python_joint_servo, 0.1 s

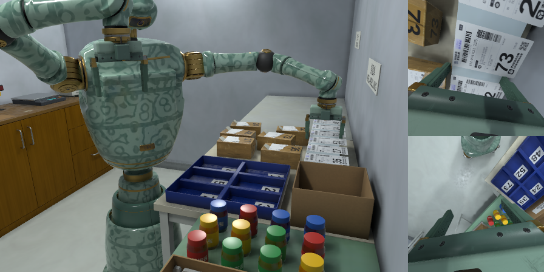R joints 133 36 -96 104 -101 119 -151, 433 -144 352, 0 0 -100, 0 100 0, 110. L joints 112 74 -120 67 126 -89 147, 462 607 100, 0 1 -100, 77 64 0, 110. Torso joints 289. Base. Camera 1251 -357 475, -84 46 -30, 49 87 -2
right.servo_j([2.317, 0.626, -1.679, 1.822, -1.758, 2.074, -2.644])
right.gripper.move(0.110)
left.servo_j([1.954, 1.289, -2.094, 1.177, 2.203, -1.560, 2.569])
left.gripper.move(0.110)
torso.move(0.289)
base.move(0.000, 0.000, 0.000)

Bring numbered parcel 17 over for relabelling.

right.servo_j([2.318, 0.627, -1.678, 1.824, -1.758, 2.075, -2.643])
left.servo_j([1.957, 1.294, -2.095, 1.186, 2.198, -1.560, 2.577])
